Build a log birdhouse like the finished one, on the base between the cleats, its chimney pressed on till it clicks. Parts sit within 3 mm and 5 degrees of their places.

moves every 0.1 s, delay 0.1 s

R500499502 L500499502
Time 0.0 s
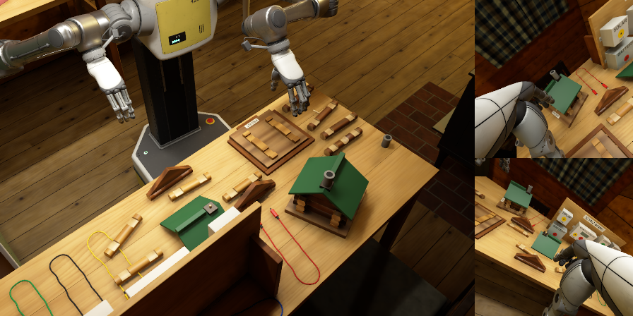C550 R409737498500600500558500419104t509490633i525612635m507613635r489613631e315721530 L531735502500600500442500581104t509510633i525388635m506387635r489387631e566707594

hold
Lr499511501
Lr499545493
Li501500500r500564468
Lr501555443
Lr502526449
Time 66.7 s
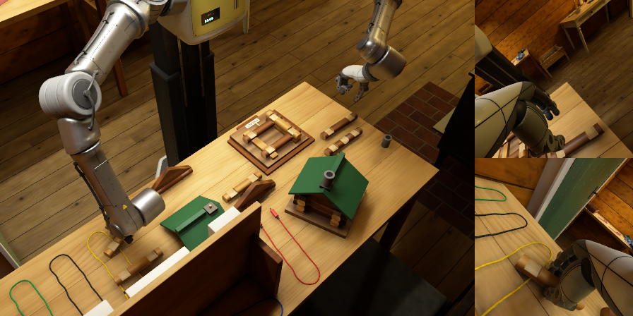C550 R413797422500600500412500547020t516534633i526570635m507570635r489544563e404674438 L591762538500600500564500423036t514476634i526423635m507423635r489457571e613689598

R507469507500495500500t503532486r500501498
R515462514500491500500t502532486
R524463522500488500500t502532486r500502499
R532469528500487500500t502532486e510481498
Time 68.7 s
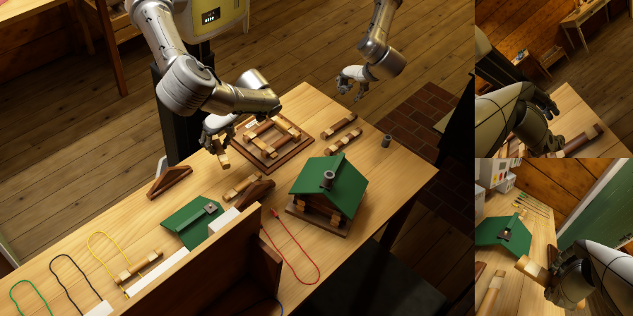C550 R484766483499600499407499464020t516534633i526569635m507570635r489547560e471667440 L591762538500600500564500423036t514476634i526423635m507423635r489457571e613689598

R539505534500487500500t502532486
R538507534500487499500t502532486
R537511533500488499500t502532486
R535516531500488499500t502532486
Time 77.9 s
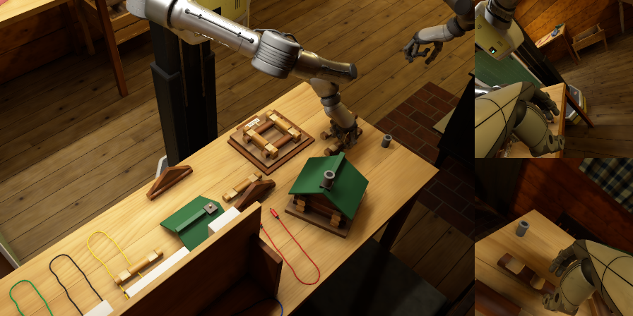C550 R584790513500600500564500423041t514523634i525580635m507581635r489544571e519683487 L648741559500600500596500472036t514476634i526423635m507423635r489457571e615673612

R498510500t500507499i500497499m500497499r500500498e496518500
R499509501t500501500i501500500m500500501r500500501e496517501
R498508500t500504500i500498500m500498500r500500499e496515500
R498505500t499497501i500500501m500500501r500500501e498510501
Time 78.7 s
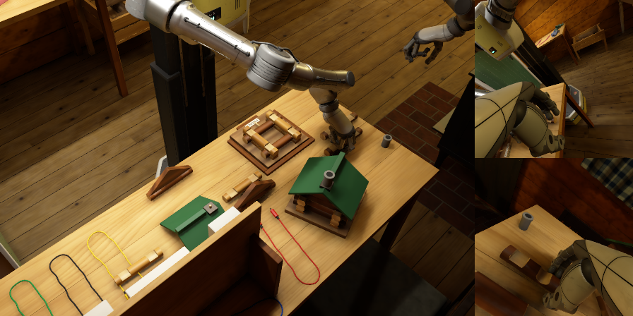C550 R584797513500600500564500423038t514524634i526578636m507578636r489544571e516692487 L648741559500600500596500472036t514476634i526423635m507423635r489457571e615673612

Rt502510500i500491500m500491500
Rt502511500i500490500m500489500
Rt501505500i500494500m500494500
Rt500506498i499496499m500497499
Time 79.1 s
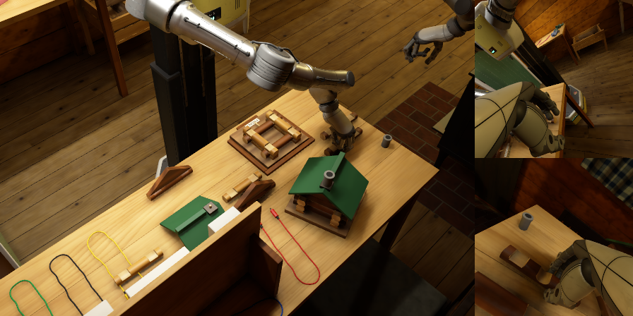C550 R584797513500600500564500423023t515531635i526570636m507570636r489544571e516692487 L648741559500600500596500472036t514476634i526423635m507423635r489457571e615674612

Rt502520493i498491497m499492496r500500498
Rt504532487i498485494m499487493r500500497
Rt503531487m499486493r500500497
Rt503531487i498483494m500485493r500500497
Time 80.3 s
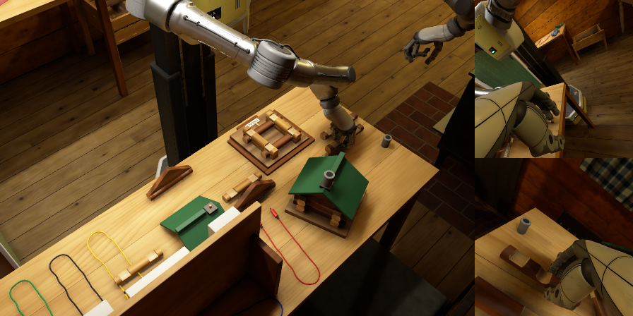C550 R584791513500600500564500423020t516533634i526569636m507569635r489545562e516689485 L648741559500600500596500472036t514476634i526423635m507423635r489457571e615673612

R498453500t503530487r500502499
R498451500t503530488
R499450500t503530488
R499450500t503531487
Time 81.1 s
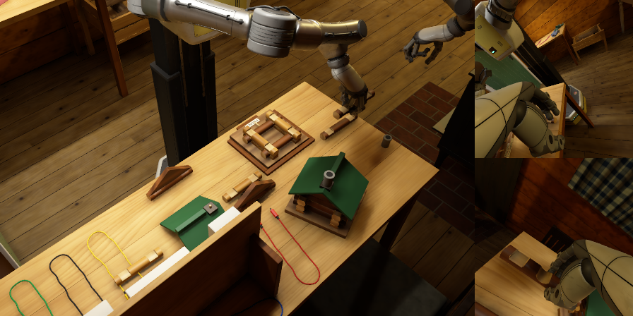C550 R584749513500600500564500423020t516533634i525569635m507569635r489547560e514659477 L648741559500600500596500472036t514476634i526423635m507423635r489457571e615674612

R499454500t502531487e493478495
R499460500t502531487
R499470500t502531487
R499480500t502531487
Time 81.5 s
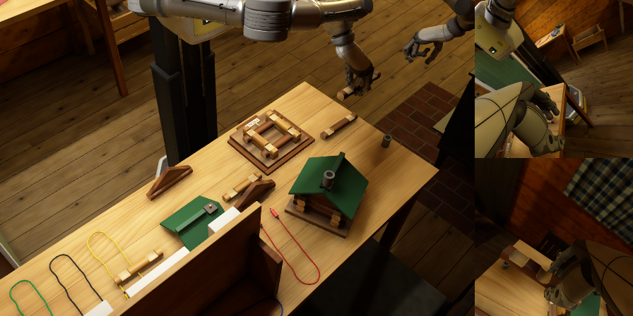C550 R584732513500600500564500423020t516533634i525569635m507569635r489547560e511647475 L648741559500600500596500472036t514476634i526423635m507423635r489457571e615673611

R498490500t502531487
Rt502531487
Rt502531487
Rt502531487
Rt502531487
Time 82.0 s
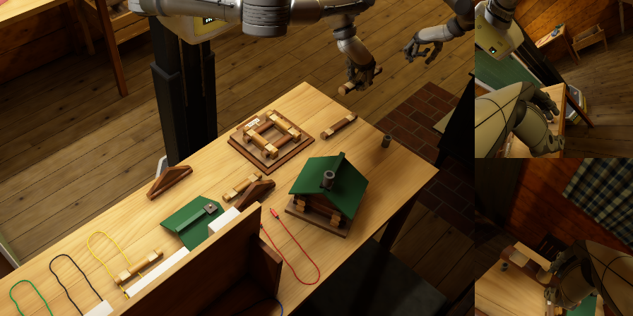C550 R584727513500600500564500423020t516533634i525569635m507569635r489547560e510644475 L648741559500600500596500472036t514476634i526423635m507423635r489457571e615673611

Rt502531487 B495495500
Rt502531487 B487487499
Rt502531487 B477479499
Rt502531487 B469471499
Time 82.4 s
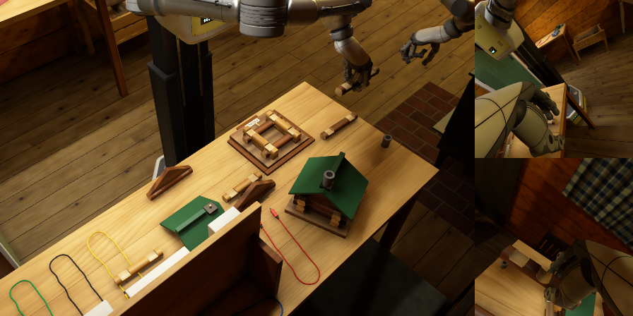C550 R580728513499600500564501423020t516533634i525569635m507569635r489547560e506644475 L644742559499600500596501471036t514476634i526423635m507423635r489457571e612673612

Rt502531487 B462464499
Rt502531487 B458460498
Rt502531487 B455458498
Rt502531488 B455457498
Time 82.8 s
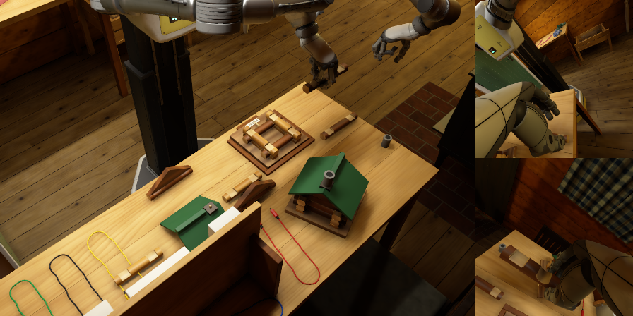C550 R554727514500600500564500423020t516533634i525569635m507569635r489547560e484643476 L618740560500600500596500471036t514476634i526423635m507423635r489457571e590673613

Rt502531488 B457459499
Rt502531487 B460463499
Rt502531488 B465468498
Rt501531488 B472474498
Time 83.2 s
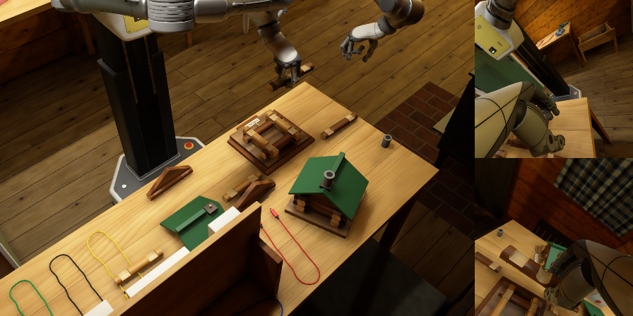C550 R529727516500600500564500423020t516533634i525569635m507569635r489547560e458644478 L593741561500600500596500471036t514476634i526423635m507423635r489457571e564673614

Rt501531487 B481482499
Rt501531487 B490490500
Rt501531487
Rt501531487
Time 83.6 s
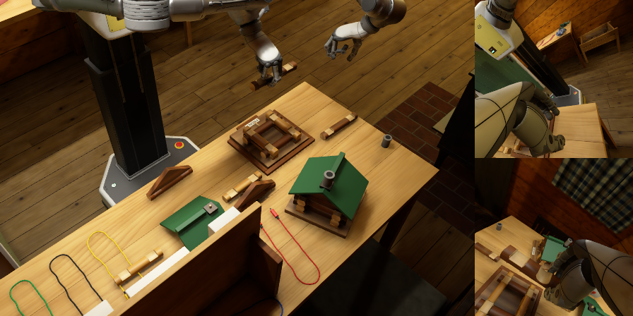C550 R519727516500600500563500423020t516533634i525569635m507569635r489547560e445644479 L583741562500600500595500470036t514476634i526423635m507423635r489457571e552674614

Rt501531487
Rt501531487
Rt501531487
Rt501531487
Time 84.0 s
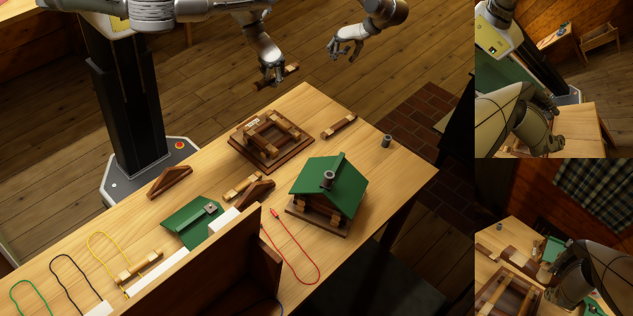C550 R520727516500600500563500423020t516533634i525569635m507569635r489547560e445644479 L585741562500600500596500470036t514476634i526423635m507423635r489457571e552673614

Rt501531487
Rt501531487
Rt501531487
Rt501531487
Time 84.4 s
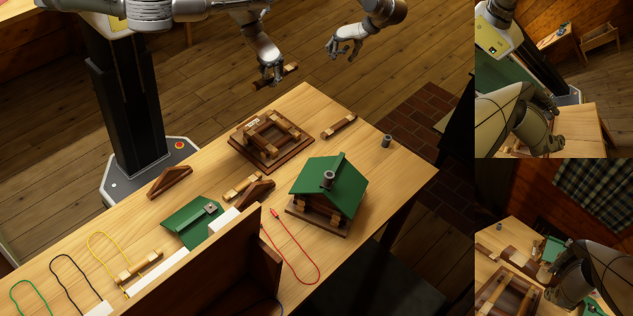C550 R520727516500600500563500423020t516533634i525569635m507569635r489547560e445644479 L584741562500600500595500470036t514476634i526423635m507423635r489457571e552673614

R497500500t501531487 L497500501
R497506500t501531487e501510500 L497505501e500510495
R498514500t501531487e501518501 L498513500e500518494
R499520500t501531487e501523501 L499520499e500523494
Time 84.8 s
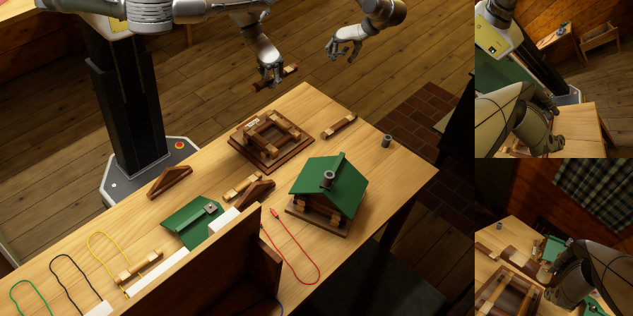C550 R519730516500600500563500423020t516533634i525569635m507569635r489547560e445645479 L584743562500600500595500470036t514476634i526423635m507423635r489457571e552675615

R499524500t501531487e502526501 L499524500e500526494
R499523500t501531487e502525500 L498523501e500525495
R498519501t501531487e501522501 L498518501e500521495
R497518501t501531487e501522501 L498518500e500521495
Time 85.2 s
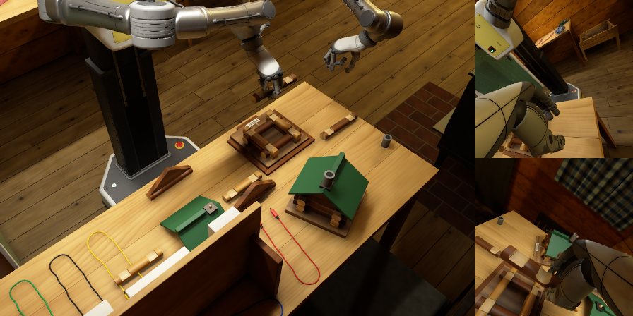C550 R520740516500600500563500423020t516533634i525569635m507569635r489547560e445655479 L584754562500600500595500470036t514476634i526423635m507423635r489457571e552685614

R497520500t501531487e501524500 L497520500e500524495
R499519500t501531487e501523500 L498519500e500523495
R499519500t500531487e501522501 L499518500e500522495
R498520500t500531487e501523501 L498519500e500523495
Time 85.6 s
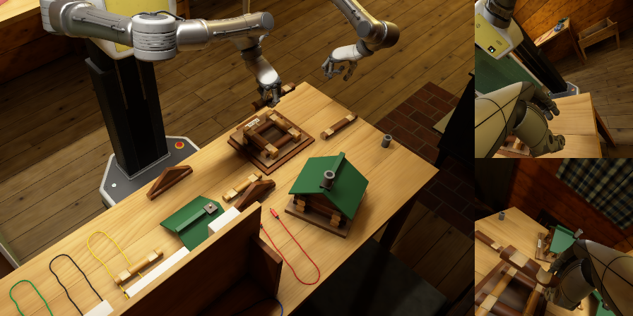C550 R520748516500600500563500423020t516533634i525569635m507569635r489547560e445664479 L584762562500600500595500470036t514476634i526423635m507423635r489457571e552693614

R498519500t500531487e501524500 L498519501e500524495
R498516500t500531487e501521500 L498516501e500521495
R499510500t500531487e500516501 L498510500e500516496
Rt500531487
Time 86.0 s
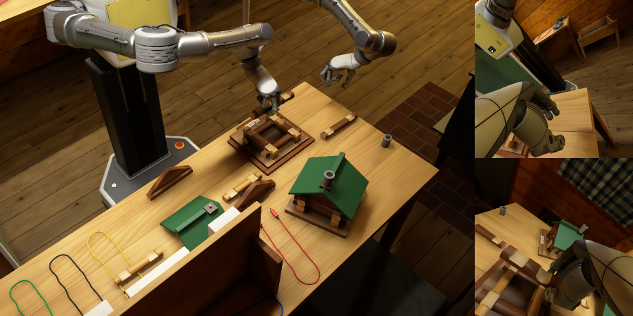C550 R520757516500600500563500423020t516533634i525569635m507569635r489547560e445673479 L584771562500600500595500470036t514476634i526423635m507423635r489457571e552702614

Rt500531487
Rt500531487
Rt500531488
R498500500t500531488
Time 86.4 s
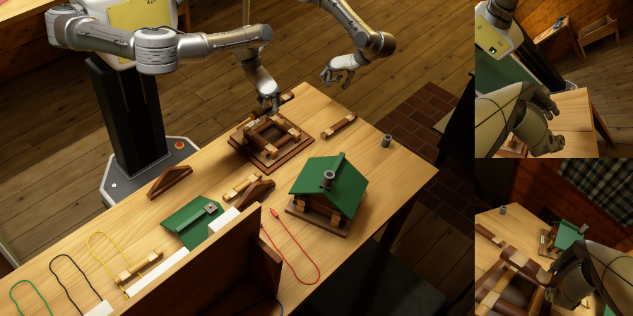C550 R520757516500600500563500423020t516533634i525569635m507569635r489547560e445674479 L584771562500600500595500470036t514476634i526423635m507423635r489457571e552704614

R496501502t500531488
R491506507500499500500t500531488
R486514513t500531488
R483525515500498500500t500531488
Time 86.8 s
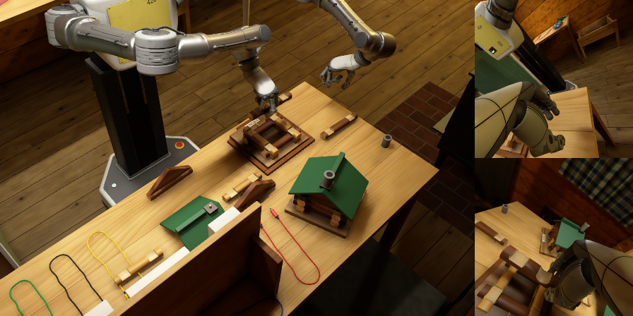C550 R517760518500600500564500423020t516533634i525569635m507569635r489547560e445675479 L584772562500600500595500470036t514476634i526423635m507423635r489457571e552704614

R484534514500497500500t500531488
R489537509501497500500t500531487
R494534505t500531487
R496525502t500531487
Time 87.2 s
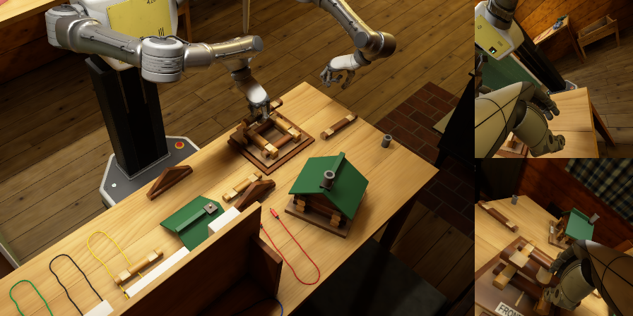C550 R512775523500600501567501426020t516533634i525569635m507569635r489547560e447682480 L584772562500600500595500470036t514476634i526423635m507423635r489457571e552704614

R498515501t500531487
R498506501t500531487
Rt500531487
Rt500532487
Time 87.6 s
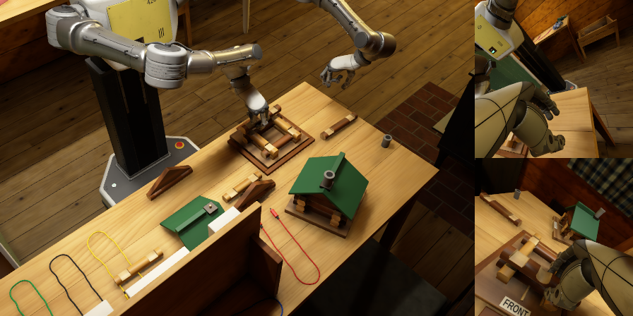C550 R512781524500600501567501426020t516533634i525569635m507569635r489547560e449687481 L584771562500600500595500470036t514476634i526423635m507423635r489457571e552704614

R499499499t500532487m499484493
Rt500531487
Rt499531487
R500500501t499531487m499485493
R501502500499499499500t499531487
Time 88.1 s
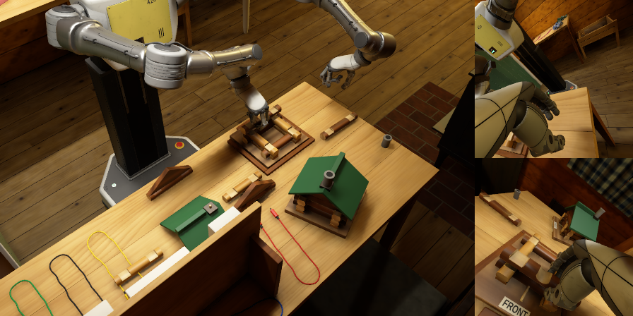C550 R512781523500600501567501426020t516533634i525569635m507569635r489547560e449687481 L584772562500600500595500470036t514476634i526423635m507423635r489457571e552704614

R502503500t499531487
R502503500t499531487
R502503500t499532487i498482494
R500504500t499532487
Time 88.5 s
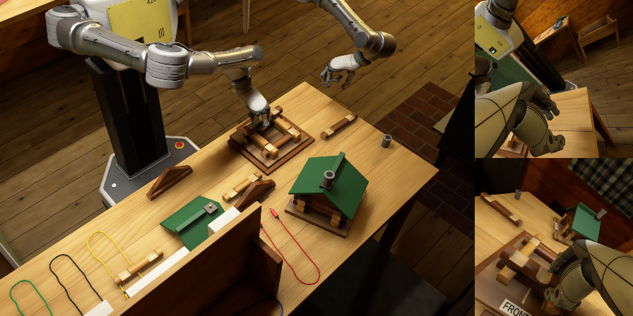C550 R513782523500600500568500426020t516533634i525569635m507569635r489547560e449688482 L584772562500600500595500470036t514476634i526423635m507423635r489457571e552704614

R499505500t499532487
R498504500t499531487i497483494
R498504500t499531487
R498504500t499531488
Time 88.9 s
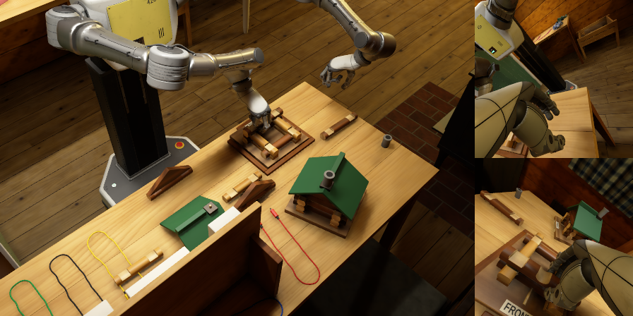C550 R514784523500600500568500426020t516533634i526569635m507569635r489547560e450690482 L584772562500600500595500470036t514476634i526423635m507423635r489457571e552704614

R499503500t499531488
R499502500t499531488
Rt499518495i499490497m500491497
Rt500502500i500499500m500499500
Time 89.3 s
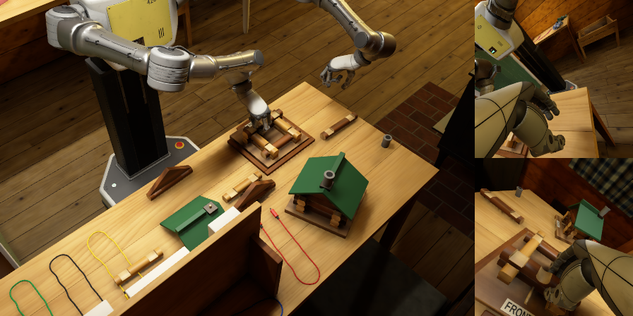C550 R514786523500600500568500426020t516533634i526569635m507569635r489547560e450691483 L584772562500600500595500470036t514476634i526423635m507423635r489457571e552704614

Rt500500499i500501500m500501500
Rt500500499
Ri500501500m500501500
Rt500500499i500501500m500501500
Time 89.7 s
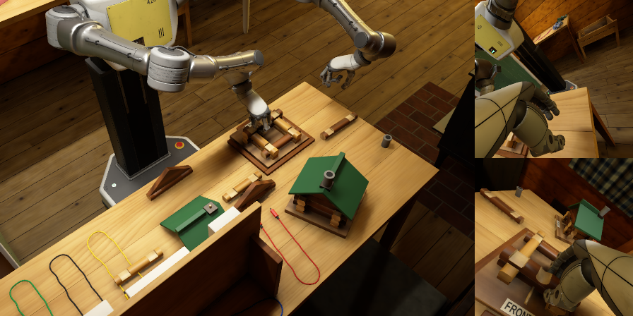C550 R514786523500600500568500426024t515530634i526570636m507571635r489547560e450691483 L584772562500600500595500470036t514476634i526423635m507423635r489457571e552704614

Rt499497500i500505500m500505500
Rt499493501i500507500m500507500r500498505
Rt499493501i500505500r500497507
Rt499496501m500502500r500497507
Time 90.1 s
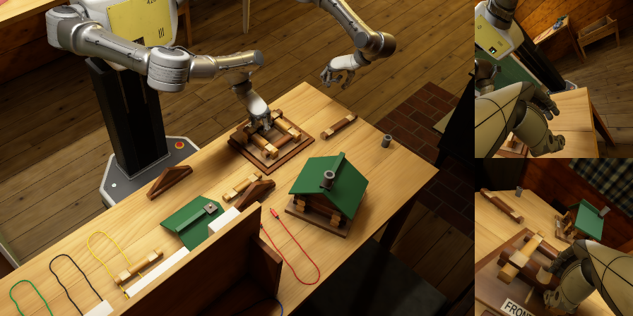C550 R514786523500600500568500426029t515529633i526573636m507574635r489547560e450691483 L584772562500600500595500470036t514476634i526423635m507423635r489457571e552704614

Rt500499500r500499506
hold
Rr500500503
hold
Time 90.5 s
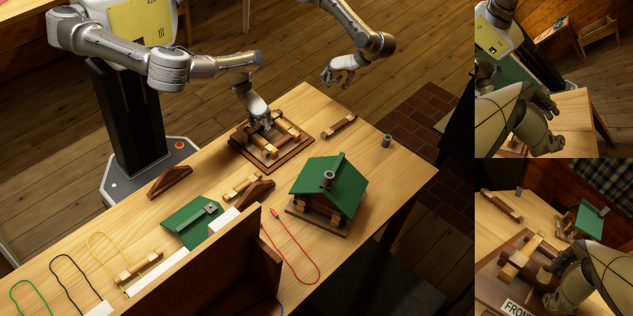C550 R514786523500600500568500426037t514524634i526577636m507577635r489544570e450691483 L584772562500600500595500470036t514476634i526423635m507423635r489457571e552704614

hold
R498490501 L498498500500498500500
R498479499 L499498499500495500500t500501500i500499500m500499500
R494469494 L499498497500491500500
R489465486 L499498494500488500500
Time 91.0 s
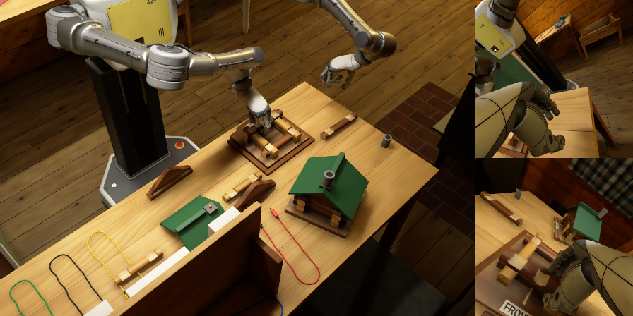C550 R514783523501600500568500426037t514524634i526577636m507577635r489543571e449688482 L584771562500600500596500472036t514476634i526423635m507423635r489457571e552704614

R480471473 L499498493500484499500
R473480462 L499498492500482499500t500501500i500499500m500499500
R469487458 L499498492500481500500
R468490457 L499498492499481500500i500499500
